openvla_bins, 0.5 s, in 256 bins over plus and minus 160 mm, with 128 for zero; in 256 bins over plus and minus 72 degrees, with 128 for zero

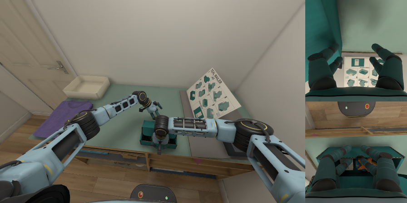R 42 255 607, 1 68 73, -99 -9 9, 19, tips 19 -18 131, 19 17 131, -19 18 130, -19 -18 131. L 49 87 734, 58 53 62, -4 -74 67, 73, tips 19 43 131, 19 -46 131, -19 -43 131, -19 43 131. Base. Camera 694, 0 -68 -73

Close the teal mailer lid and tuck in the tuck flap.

127 127 128 131 128 128 43 128 128 128 128 128 128 128 128 129 128 128 129 113 150 74 128 128 128 160 128 128 128 128 131 128 128 128 128 128 128 128 128 128 128
